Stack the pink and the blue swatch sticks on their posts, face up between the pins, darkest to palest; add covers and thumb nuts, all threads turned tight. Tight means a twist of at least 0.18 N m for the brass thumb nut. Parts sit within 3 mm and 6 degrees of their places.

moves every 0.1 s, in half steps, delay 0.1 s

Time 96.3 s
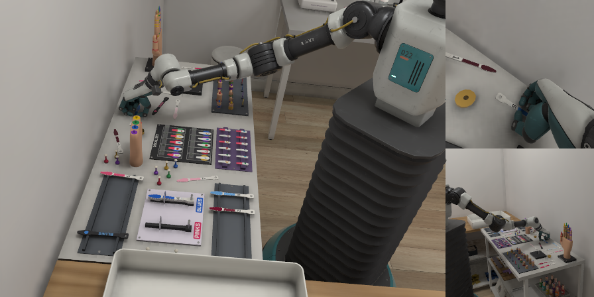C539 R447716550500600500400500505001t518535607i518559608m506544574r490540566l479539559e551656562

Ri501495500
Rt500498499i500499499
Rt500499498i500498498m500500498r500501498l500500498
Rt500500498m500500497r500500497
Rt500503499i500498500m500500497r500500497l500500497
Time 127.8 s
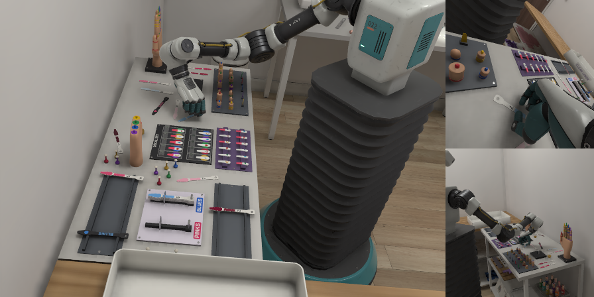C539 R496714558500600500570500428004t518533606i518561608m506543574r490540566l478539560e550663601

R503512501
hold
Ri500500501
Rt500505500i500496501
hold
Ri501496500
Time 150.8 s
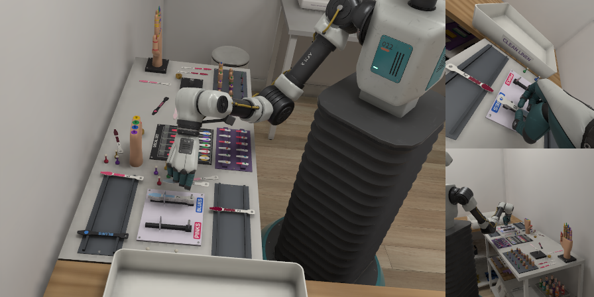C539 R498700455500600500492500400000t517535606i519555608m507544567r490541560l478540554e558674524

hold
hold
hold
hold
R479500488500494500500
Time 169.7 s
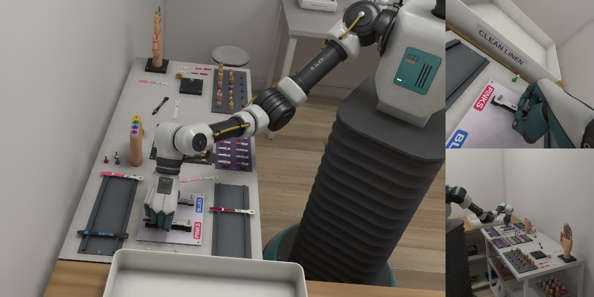C539 R487710429500600500491500400000t518536606i519555608m507544567r490542560l479540555e553660498

R503504501t500499500i500501500
Rt500497500i500503500
R503498501t500496500i500504500
Rt500498500i499504500m500500503r500500502l500500502
Ri499503500m500500505r500500503
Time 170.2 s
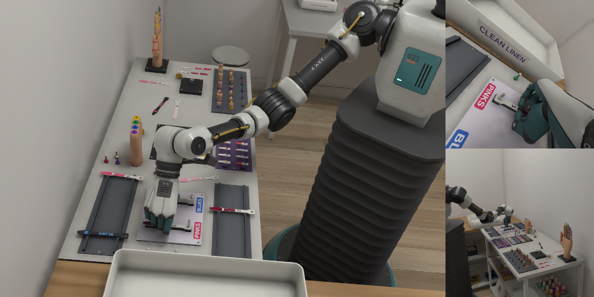C539 R487712429500600500491500400003t518533606i519558608m507544567r490542560l479540555e553660497

Rt500501500
R504486500r500500502l500500502
R505466502m499500502
R519450509r500499501
R547444521500498500500r500499501l500500501
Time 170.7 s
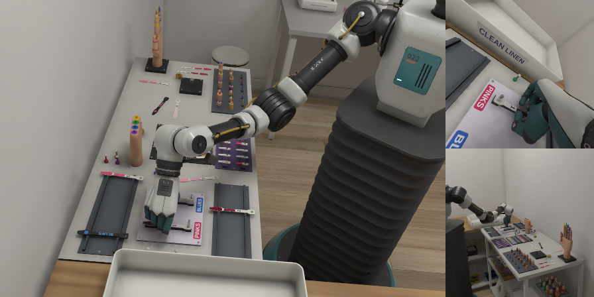C539 R488710429500600500491500400004t518533606i518561608m507544572r490541563l478540558e553661498

R576454531500496500500m500500501r500500502
R598472541500494500500r500500502
R609490547500494500500l501499501
R617500550501494497500r500499501
R615500549501494497500
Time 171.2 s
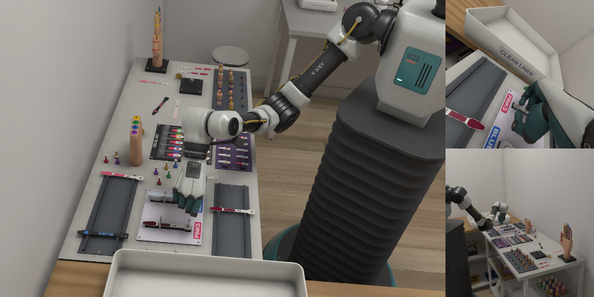C539 R506701437499600500494499400004t518533606i518561608m506543574r490541566l478540559e562673513

R608500545501494497500
R586506535
R553520520499496498500
R523526507
hold
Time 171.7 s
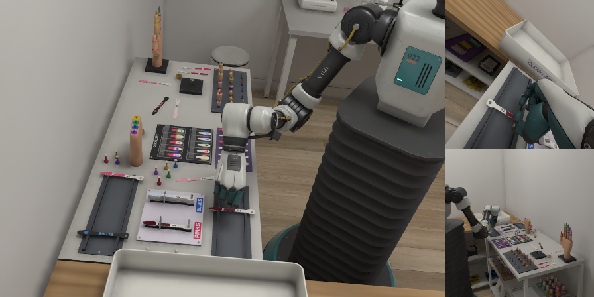C539 R529703447499600500498500400004t518533606i518561608m506543574r490540566l479539559e575681528

R502504499
hold
hold
R503510501
R503522501
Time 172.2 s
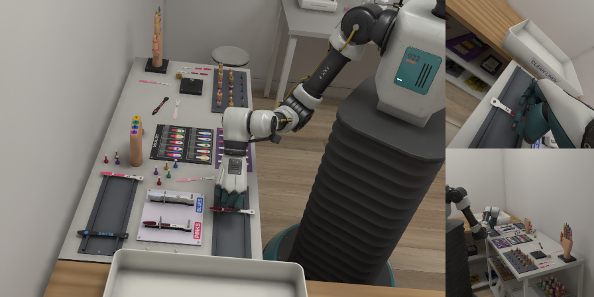C539 R529706447500600499499499400004t518533606i518561608m506543574r490540566l479539559e576682528

R503530501
R502528499
R503522501
R503512501
R503504501
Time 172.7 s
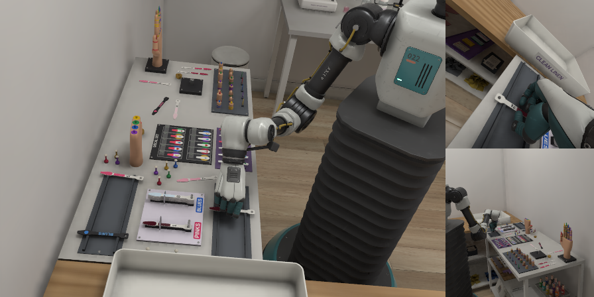C539 R529713447500600499499499400004t518533606i518561608m506543574r490540566l479539559e579683529

hold
hold
Rt500505500i501495500
hold
Ri501495500
Ri500495500
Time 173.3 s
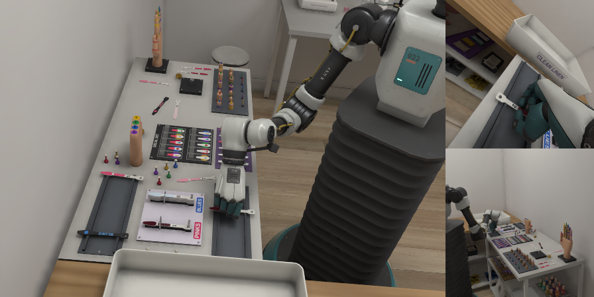C539 R530713447500600499499499400000t518537606i519558608m506543574r490540566l479539559e579683529

Rt500498499i500498499r500500499
R502498499503500501500t500500498i500498498m500500497r500500497l500500498
Rt500502498i500497498
R502496499500500500500t500503499m500500497r500500497l500500497
Rm500500497r500500497
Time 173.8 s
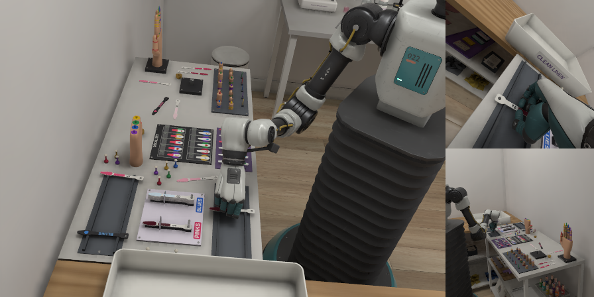C539 R529713447500600500499500400000t517535606i519555608m506543572r490540564l479539558e579683528

Rm500500497l501501498
Rr500501498l500501498
hold
R502488499
R500468500
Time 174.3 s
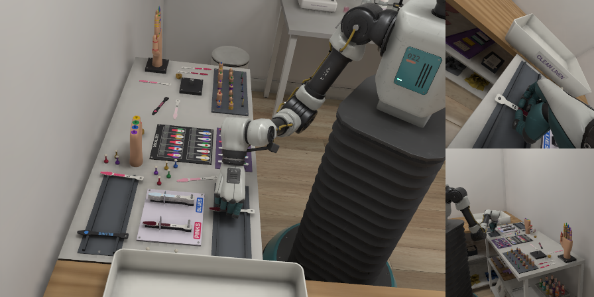C539 R530713447500600500499500400000t517536606i519555608m506543568r490541560l478540555e579683528

R486448493
R461438482500502500500
R433444469500504500500
R411468459500504500500
R397488452500504500500
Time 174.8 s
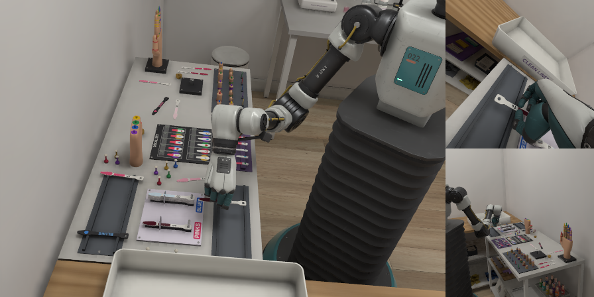C539 R520702443500600500497500400000t517536606i519555608m506543568r490541560l478540554e571679524

R394496451500504500500
R395496453501504502500
R403496456499504503500
R420500464
R449506475499502503500
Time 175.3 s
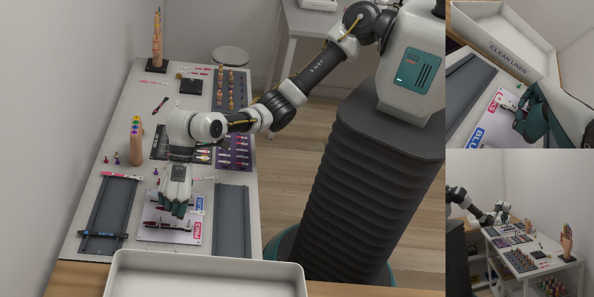C539 R493701431501600500494500400000t517536606i519555608m506543568r490541560l478540554e556666504

R475510487
hold
hold
hold
R504500500
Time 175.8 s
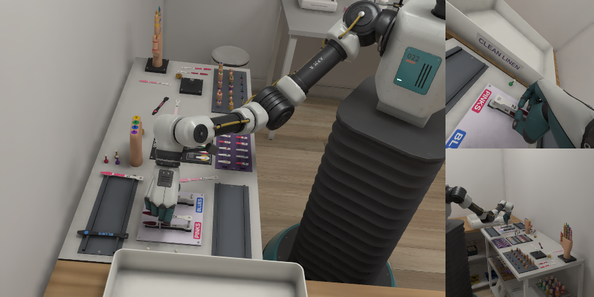C539 R488703429500600500493500400000t517536606i519555608m506543568r490541560l478540554e552660498

R504504500
R503506501
R503506501
R503504501
R503506503500502500500
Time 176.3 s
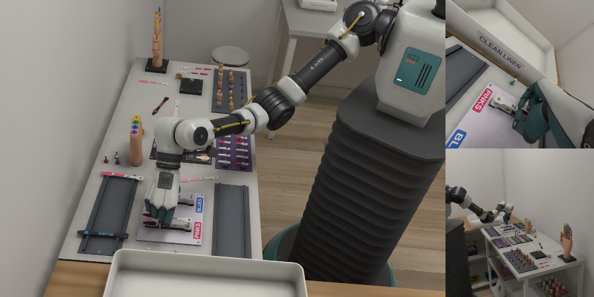C539 R488705428500600500493500400000t517536606i519555608m506543568r490541560l478540554e552660498

hold
hold
hold
R502504499
R502514499
R503520501
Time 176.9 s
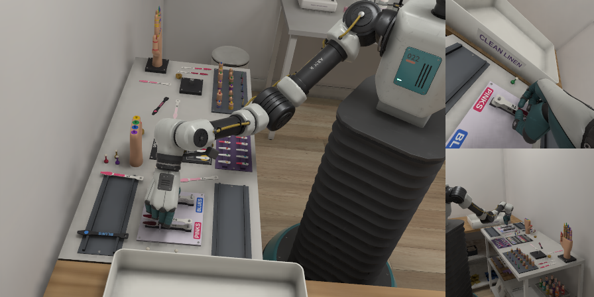C539 R488707429500600500492500400000t517536606i519555608m506543568r490541560l478540554e553660498

R503518501
R503514501t500501500i500499500
Rt500499500i500501500
R504498500t500496501i500503500
Rt500495502i499504500
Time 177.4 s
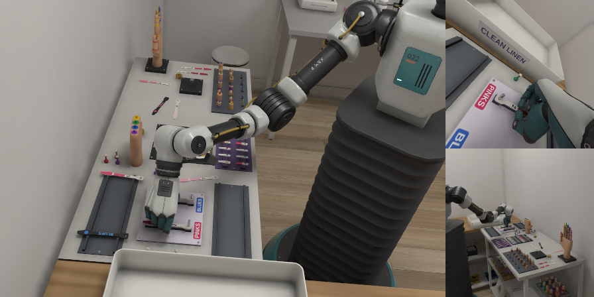C539 R488711429500600500492500400000t517535607i519555608m506543568r490541560l478540554e553660497

Rt500498500i499505500m500500502r500500502l500500502
Rr500499504l500500503
Rm500500502r500499504
R503486501t500501499m500500502
R501466502500504500500m500500502r500500502l500500502
